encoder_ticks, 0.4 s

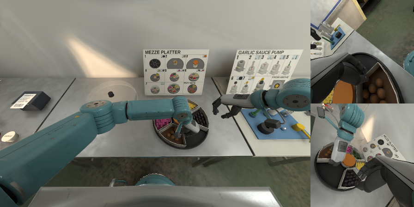R joints 65 86 -67 129 82 -47 0, 400 -291 173, 0 0 -100, 73 68 0, 16, tips 15 31 124, 23 62 126, 7 62 125. L joints 68 -5 -88 82 61 -66 -5, 359 -150 44, 3 22 -98, 1 98 22, 0, tips 15 -38 125, 24 -53 125, 7 -53 126. Torso joints 297. Base. Head 0 52. Camera 148 0 566, 62 0 -78, 0 -100 0
2785,3031,1291,3519,2984,1511,2050,16,15,31,124,23,62,126,7,62,125,2826,1990,1045,2981,2743,1300,1995,0,15,-38,125,24,-53,125,7,-53,126,297,0,0,2048,2048,2635

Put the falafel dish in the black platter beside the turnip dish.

2785,3031,1291,3519,2984,1511,2050,16,15,31,124,23,62,126,7,62,125,2827,1990,1044,2981,2743,1299,1995,14,15,-31,124,25,-61,125,7,-62,126,297,0,0,2048,2049,2636
